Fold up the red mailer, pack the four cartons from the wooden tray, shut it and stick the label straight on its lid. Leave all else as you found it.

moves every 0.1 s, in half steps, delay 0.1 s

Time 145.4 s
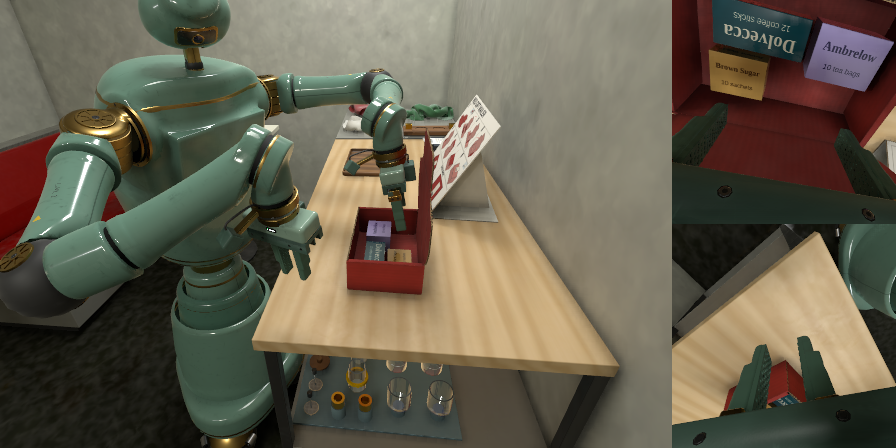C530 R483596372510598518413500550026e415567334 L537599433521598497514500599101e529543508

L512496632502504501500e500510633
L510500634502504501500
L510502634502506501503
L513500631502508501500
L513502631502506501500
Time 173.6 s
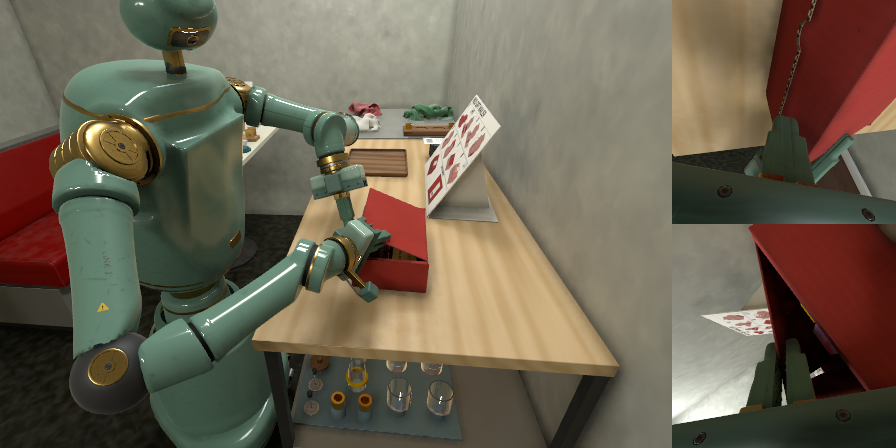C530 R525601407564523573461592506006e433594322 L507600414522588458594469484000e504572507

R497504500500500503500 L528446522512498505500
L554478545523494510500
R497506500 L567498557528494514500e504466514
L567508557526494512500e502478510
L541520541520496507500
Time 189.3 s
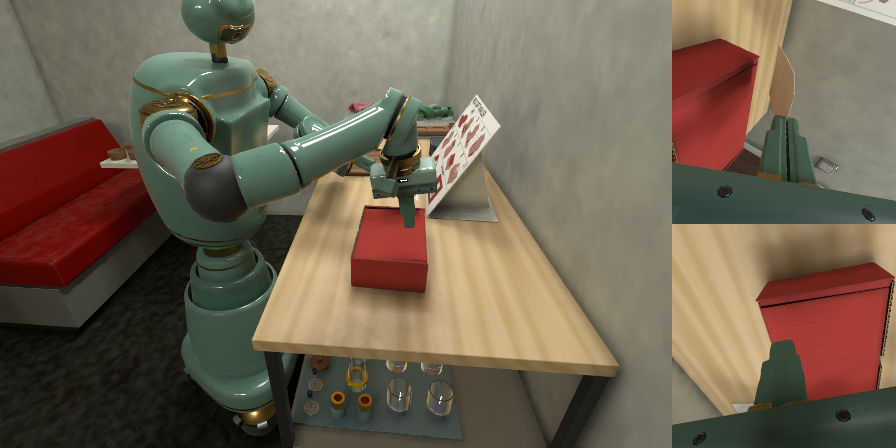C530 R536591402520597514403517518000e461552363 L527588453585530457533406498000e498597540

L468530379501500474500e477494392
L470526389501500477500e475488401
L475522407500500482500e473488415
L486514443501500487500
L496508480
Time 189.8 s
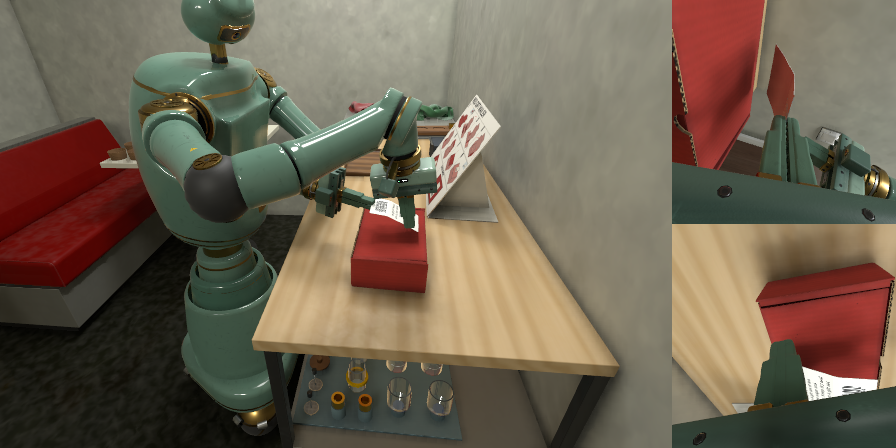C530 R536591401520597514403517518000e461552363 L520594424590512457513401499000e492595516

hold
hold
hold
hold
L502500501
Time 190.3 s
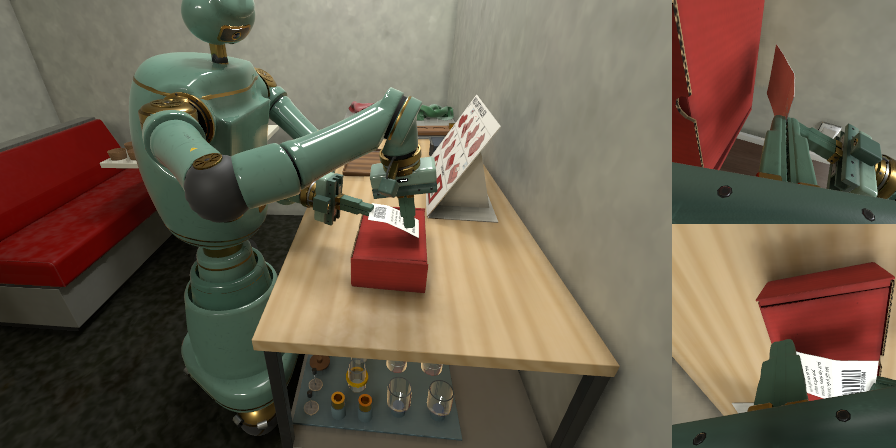C530 R536591401520597514403517518000e461552363 L520595423590511457512401498000e492595516

L502500501
L502500501
hold
L500500500
hold
R502502507499500502500 L499504502
R506508524497500503500 L495518503
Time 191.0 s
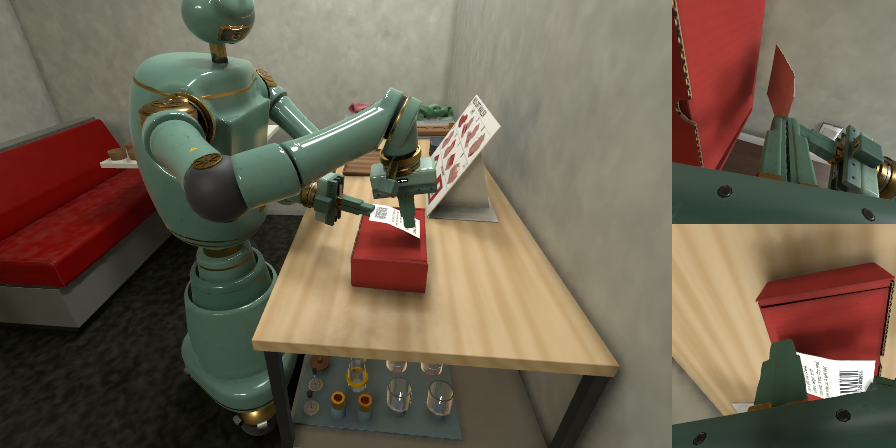C530 R536591402520597514403517518000e462552363 L520595423590512458512401498000e492595516

R510516543495502506500 L493530505500502500500
R512524559494502510500 L493536505
R516528564492502512500 L495536506
R514532560492502512500 L493534505
R510532549494502510500 L493528505
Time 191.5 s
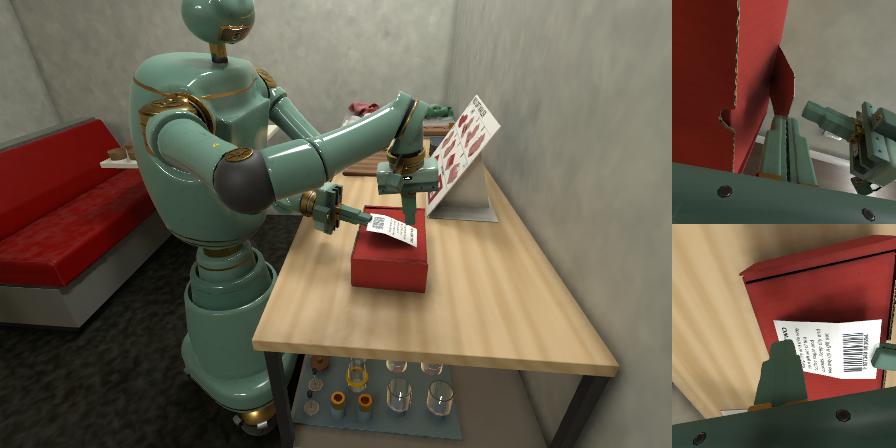C530 R539597415512599508402510519000e473553373 L519603424589511457512401498000e490598518

R506532532
R502532515499500502500 L499504502
R500534506
R500534503
R499532502
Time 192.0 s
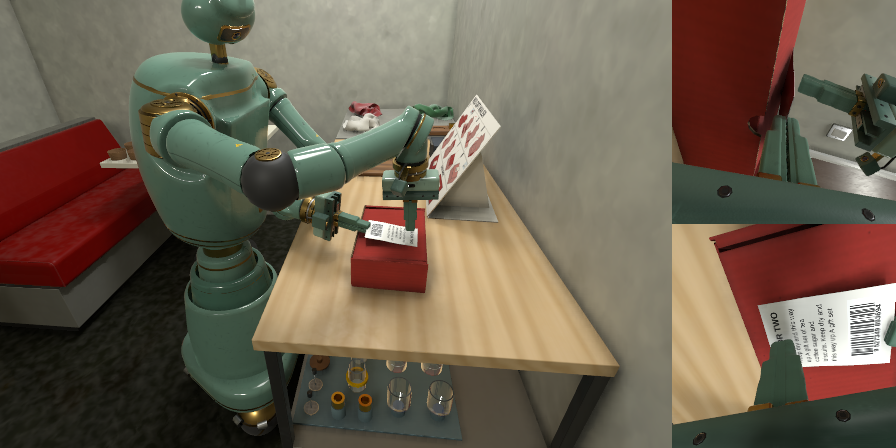C530 R540606421508600506402507519000e477557376 L518606425589511457512401498000e490599519

R499526502 L499498502500500500514
R497514500 L497496500500500500509
L494496500
L492496501
L486496504e500500500
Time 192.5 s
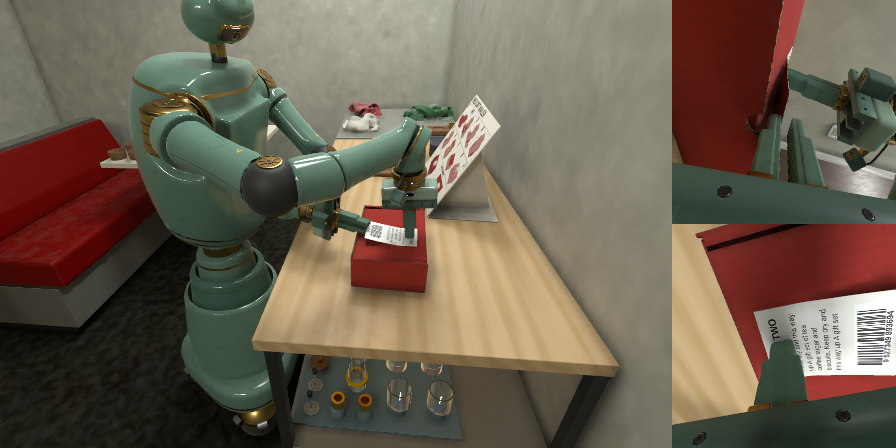C530 R540609421509599506402507519000e476559376 L518606425589512457512401498009e489599518

L476498506
L468496506499500502507
L461492508
R494506500 L461486508500500500515
R487494502 L468484506
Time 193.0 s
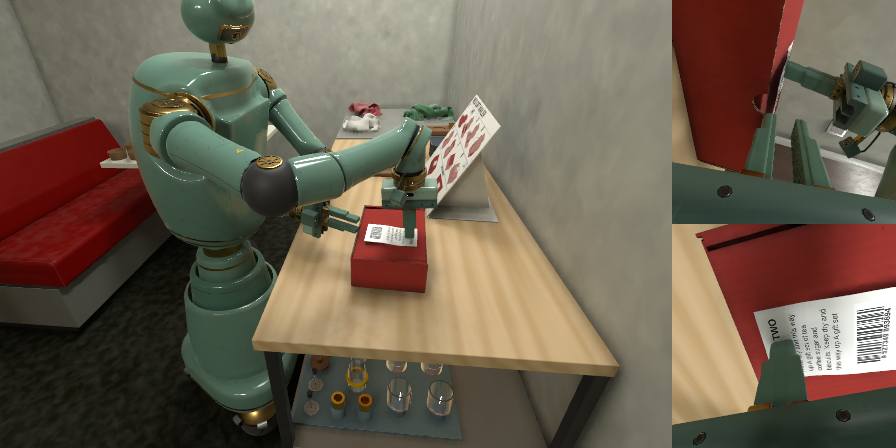C530 R540609421509599506402507519000e476559376 L510604426589512456512401498027e486602518

R475488504 L478486504
R468492506 L487490502
R468504506
R482514505
R496516502
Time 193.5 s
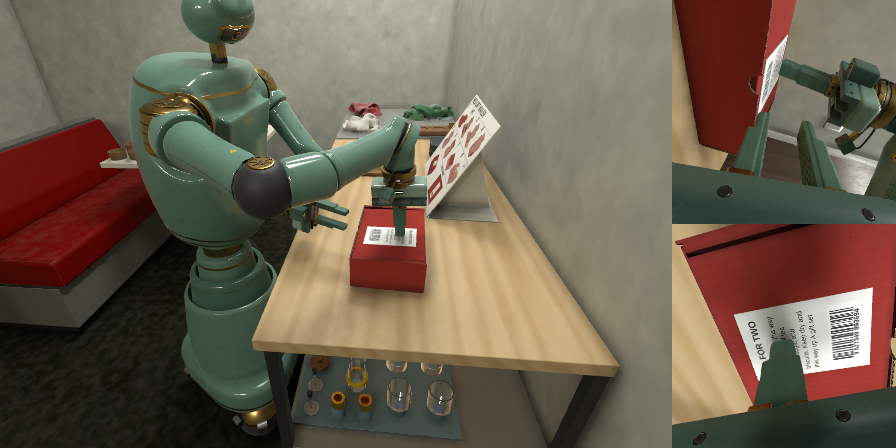C530 R534609422508599506402507519000e473558373 L506602427589512457512401498028e485603518

R499510502
R496506502
R487492502
R476486506
R467490508
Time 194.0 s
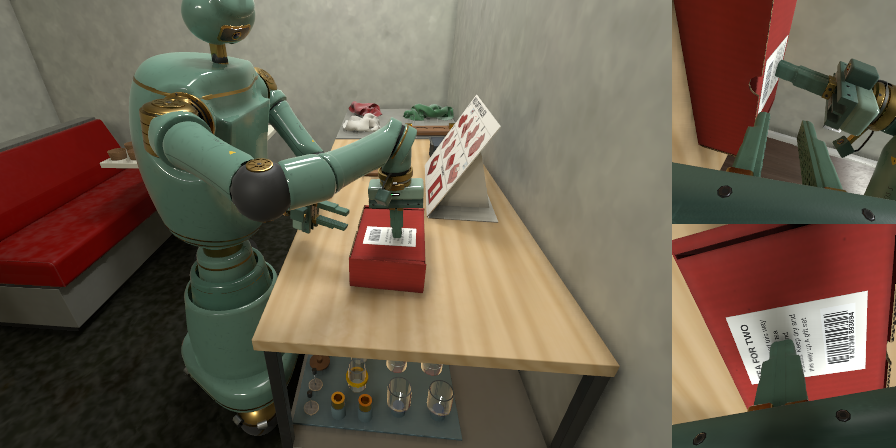C530 R533609422508600506402507519000e473558373 L506602427589512457512401498028e485603518

R469506508
R483516504
R496518502
hold
R494504500
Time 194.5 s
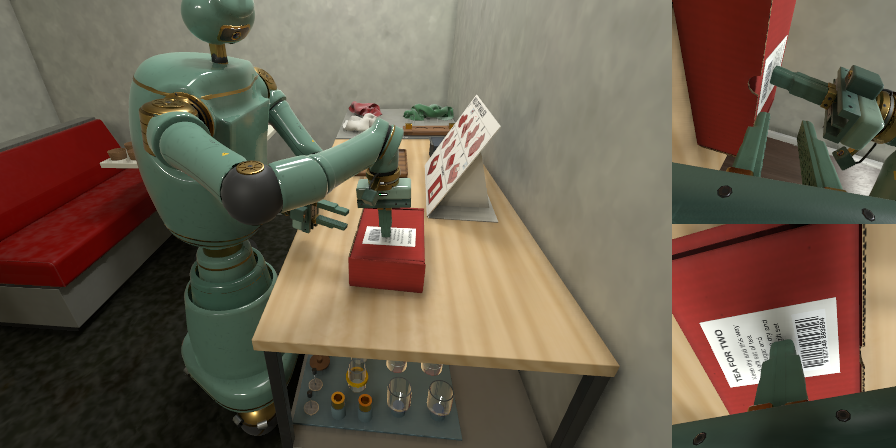C530 R528610423509599506402507519000e470558370 L506602427589512457512401498028e485603518

R485492502
R473484506
R467490508
R469506508
R483518504
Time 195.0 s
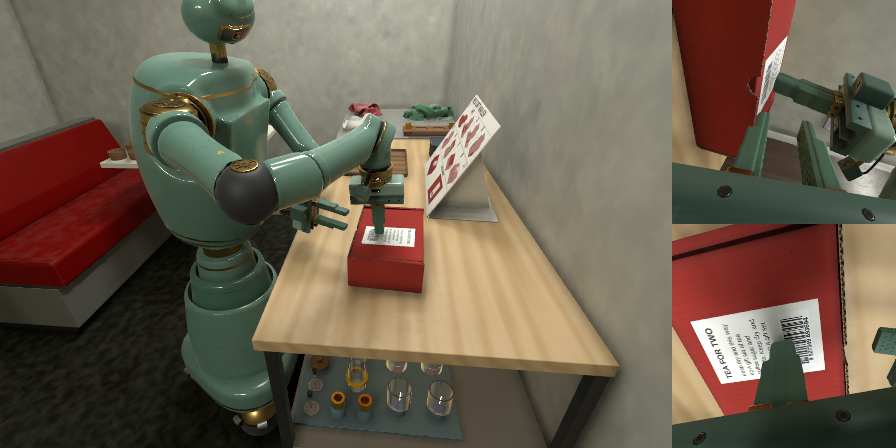C530 R522608424508599506402507519000e468557368 L506602427589512457512401498028e485603518

R496518502
hold
hold
hold
R496488502 L511484496500500500505
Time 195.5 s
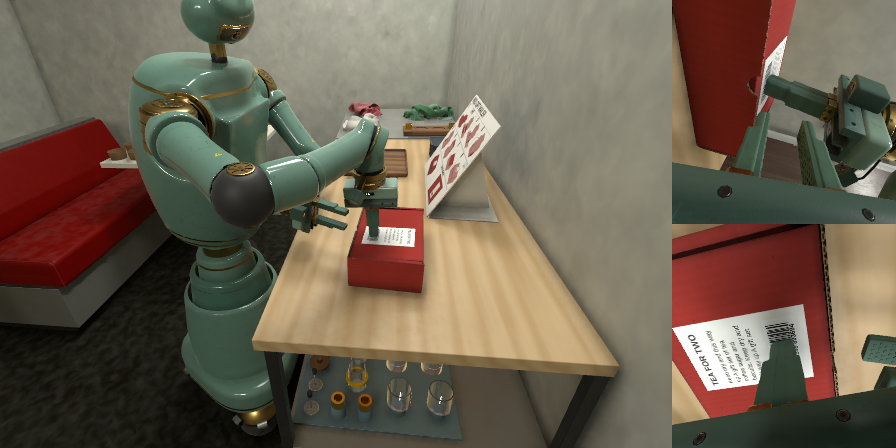C530 R521610424508599506402507519000e468558368 L506602427589512457512401498028e485603518

R494466498500502500514 L522464493500502500512
R492438479503502497510 L532446491e529468494
R489426458505502494512 L535438491500502500505e532462494
R489426437505502491500 L532444491
R488434426505500491513 L524458494
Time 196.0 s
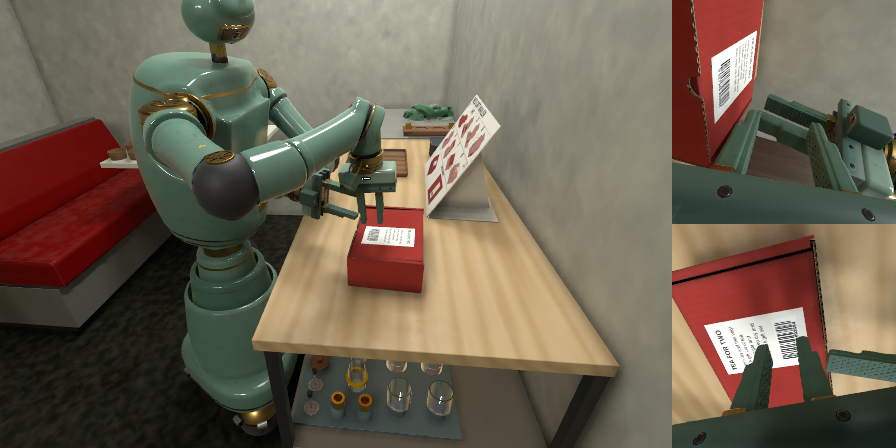C530 R519597418511599508403510521024e463552364 L513591425589512455512401498045e490598517

R489438421506498490500 L513478498
R489442424506498490507
R490452435504500493500
R493464454504500495500
R497482476
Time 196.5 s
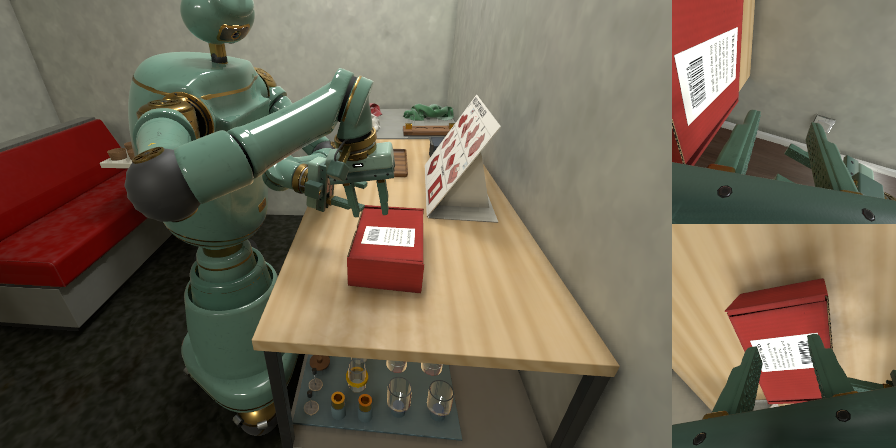C530 R517583399520597513404517521044e447547355 L516587425589512455512401498045e492595516

hold
R500498500
hold
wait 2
L497498500
hold
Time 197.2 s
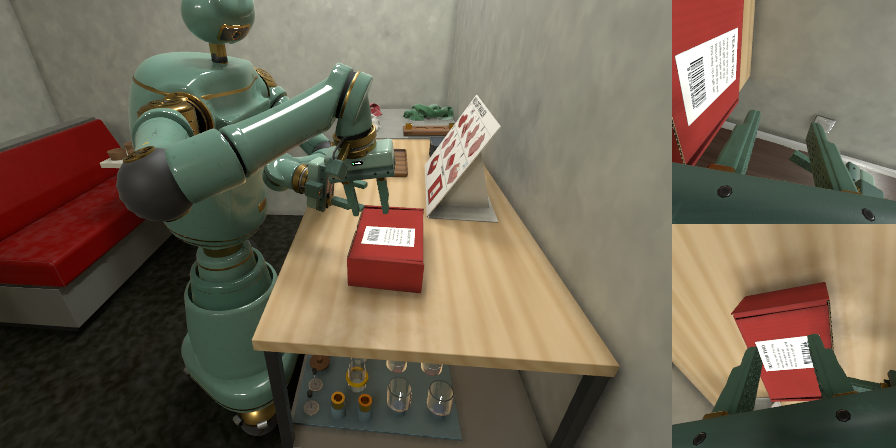C530 R516581397520597514404517521044e445547355 L515587425589512455512401498045e492595516

hold
hold
hold
hold
hold
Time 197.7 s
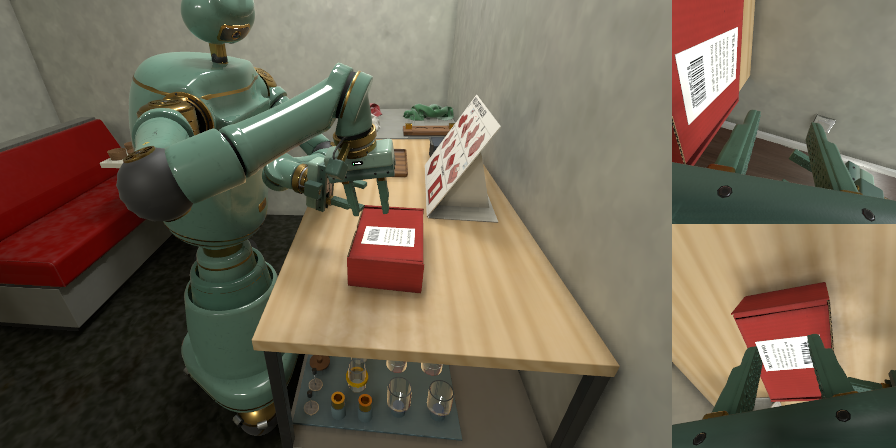C530 R516581397520597514404517521044e445547355 L515587425589512455512401498045e492595516

hold
hold
hold
hold
hold
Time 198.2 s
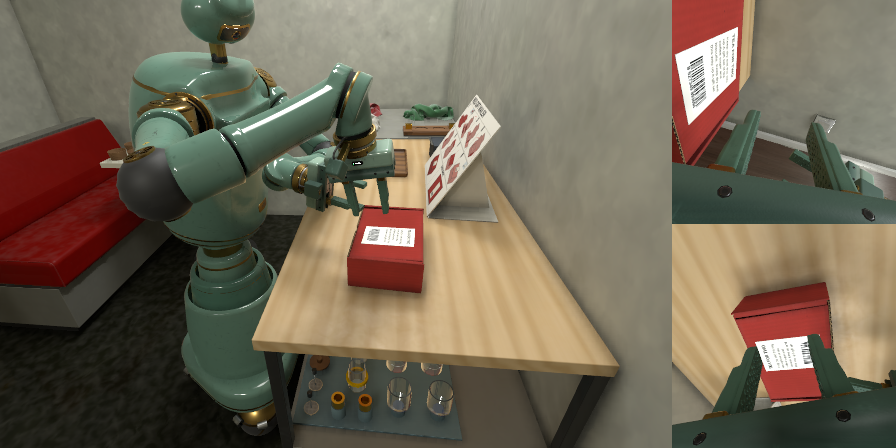C530 R516581397520597514404517521044e445547355 L515587425589512455512401498045e492595516

done
